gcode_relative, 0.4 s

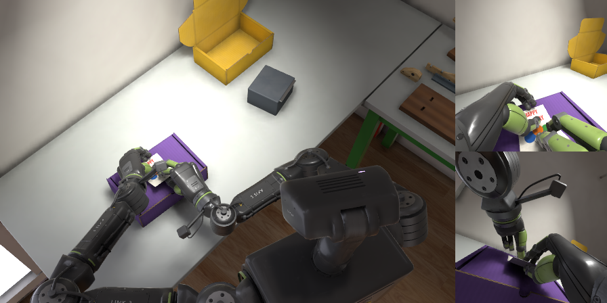R 474 180 107, 72 32 -62, 65 1 76, 2, tips 16 37 124, 24 54 126, 6 55 124, -10 43 56, -22 42 51. L 539 201 93, 28 -51 -82, -96 -22 -19, 22, tips 17 -30 124, 23 -67 125, 6 -66 125, -10 -40 66, -21 -39 60. Base. Camera -150 301 1234, 47 -23 -85, -45 -89 0

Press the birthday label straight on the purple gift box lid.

T1 G91 G1 X-8.5 Y-3.1 Z1.3 A-2.1 B7.3 C0.0 S26.5
T1 M100 (thumb) -0.5 -14.5 0.2
T1 M100 (index) -0.4 11.5 -0.2
T1 M100 (middle) 0.0 9.9 1.4
T1 M100 (ring) 0.1 -1.0 4.9
T1 M100 (little) 0.8 -2.8 5.1
T2 G91 G1 X0.5 Y0.1 Z-0.4 A0.0 B0.0 C0.0 S37.3
T2 M100 (thumb) -1.2 2.2 -0.5
T2 M100 (middle) 1.2 -1.4 -0.2
